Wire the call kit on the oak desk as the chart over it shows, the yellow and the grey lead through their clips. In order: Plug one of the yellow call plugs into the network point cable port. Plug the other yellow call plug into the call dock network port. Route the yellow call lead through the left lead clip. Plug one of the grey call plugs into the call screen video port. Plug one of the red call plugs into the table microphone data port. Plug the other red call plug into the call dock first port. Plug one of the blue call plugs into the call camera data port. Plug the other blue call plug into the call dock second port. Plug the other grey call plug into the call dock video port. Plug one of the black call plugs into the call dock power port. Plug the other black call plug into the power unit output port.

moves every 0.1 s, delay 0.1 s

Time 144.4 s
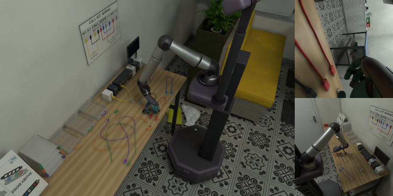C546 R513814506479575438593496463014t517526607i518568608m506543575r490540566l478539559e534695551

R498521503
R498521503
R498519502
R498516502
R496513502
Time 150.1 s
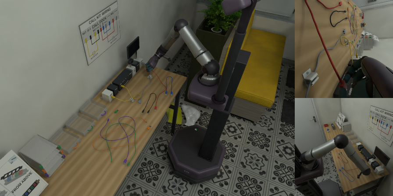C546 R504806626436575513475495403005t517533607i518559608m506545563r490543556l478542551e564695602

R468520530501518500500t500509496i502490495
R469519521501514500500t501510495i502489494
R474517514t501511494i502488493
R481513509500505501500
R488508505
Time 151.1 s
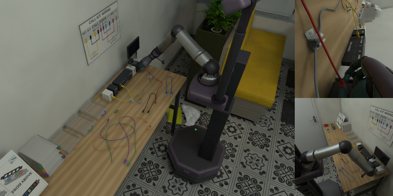C546 R490815639440575527454495411005t517533607i518559608m506545563r490543556l478542551e559706604

R498499500500499499500t500506497i501492496
R496499502499497498500t501508496i502490495
R494500502t500509495
R494500503
R495500502
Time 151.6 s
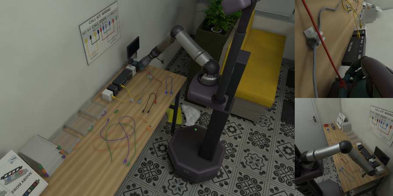C546 R489815640441576525456496410005t517533607i519559608m506545563r490543556l478542551e558707604

R495499502
Rt502511495i502488493
Rt502513494i502486492
R497499501t502515492i502485490
Rt501517491i501483489
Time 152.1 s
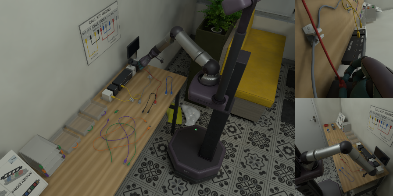C546 R488815640441577525456496410004t518533606i520559608m506545563r490543556l478542551e558708604

Rt502518490i502482488
Rt502519489i503481488
hold
R499498500
R501498500
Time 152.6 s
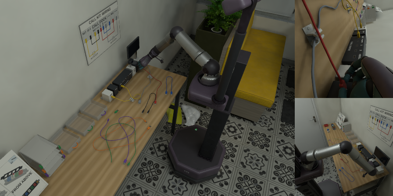C546 R488815640441577525456495410005t518533607i518559608m506545563r490543556l478542551e557708604

R503499499
R504499498
hold
Rt500516491i504484490
R502499498t499511494i502488493m500500499r499501499l500500499
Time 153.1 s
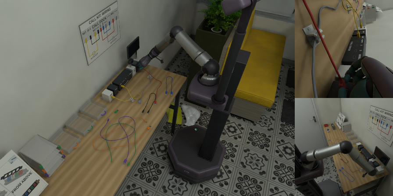C546 R488815640441576525456496410005t518533607i518559608m506545563r490543556l478542551e558707604

R502499499t499509495i502490494
hold
hold
hold
R501499500501502501500
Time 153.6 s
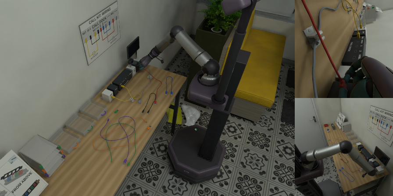C546 R489815639441576525456496410005t517533606i518559609m506545562r489543555l478542550e558707604

R501500500501504502500
R499500501
R498499502501503502500
R496499502
R496499502
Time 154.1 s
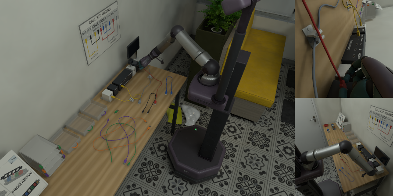C546 R488815640440575528453496412005t517533606i518559609m506545562r489543555l478542550e559707604

hold
Ri503488493m500500501r500500501l501500501
Rt500512494i503487492
Rt500513493i502485490
Rt501515492i501484490
